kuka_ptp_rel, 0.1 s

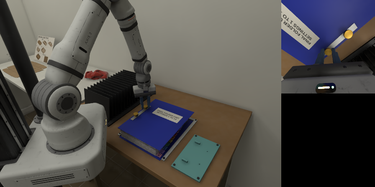R joints -43 37 124 -1 19 -49, 368 288 77, -1 -1 -100, -100 -5 1, 23. Torso joints 583. Base. Camera 275 -510 609, 8 87 -49, 99 -14 -8

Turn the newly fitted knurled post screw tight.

PTP_REL {A1 -0.21, A2 -0.05, A3 0.13, A4 -1.10, A5 -0.22, A6 12.45}
GRIP(0.1)
